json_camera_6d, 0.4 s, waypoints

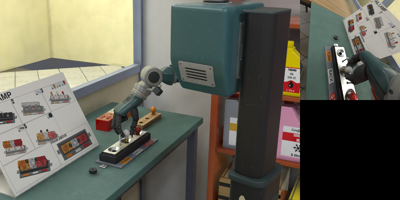R -84 117 1491, 1 95 30, -93 12 -36, 17, tips 16 30 124, 24 62 125, 7 62 125, -10 42 56, -22 42 51. Base. Camera 636, 0 -95 -30
{"arm": {"position": [-0.084, 0.117, 1.491], "rotation": [0.377, 0.280, -0.883, -0.926, 0.120, -0.357], "gripper": 0.017, "thumb": [0.016, 0.030, 0.124], "index": [0.024, 0.062, 0.125], "middle": [0.007, 0.062, 0.125], "ring": [-0.010, 0.042, 0.056], "little": [-0.022, 0.042, 0.051]}, "base": [0.000, 0.000, 0.000]}

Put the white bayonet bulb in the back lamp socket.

{"arm": {"position": [-0.084, 0.126, 1.494], "rotation": [0.377, 0.281, -0.882, -0.926, 0.120, -0.358], "gripper": 0.002, "thumb": [0.017, 0.047, 0.119], "index": [0.022, 0.055, 0.122], "middle": [0.006, 0.053, 0.121], "ring": [-0.011, 0.042, 0.057], "little": [-0.021, 0.042, 0.051]}, "base": [0.000, 0.000, 0.000]}
